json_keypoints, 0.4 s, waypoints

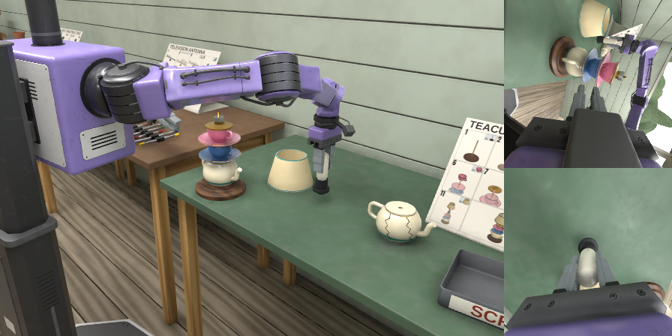R 574 -426 110, 0 0 -100, -99 16 0, 31. L 434 30 185, 8 -91 -40, 4 -39 92, 14. Base. Camera -458 -942 594, 74 55 -40, 60 -80 0
{"right": {"points": [574.2, -425.8, 230.2, 599.3, -430.2, 110.2, 549.1, -422.3, 110.2]}, "left": {"points": [424.2, 139.7, 232.6, 434.3, 23.2, 200.9, 433.1, 36.7, 169.4]}, "base": [0.0, 0.0, 0.000]}

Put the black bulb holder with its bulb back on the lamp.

{"right": {"points": [573.2, -422.6, 299.5, 596.2, -425.7, 179.5, 549.8, -420.0, 179.5]}, "left": {"points": [423.9, 139.9, 232.8, 434.0, 23.4, 201.0, 432.7, 36.9, 169.5]}}
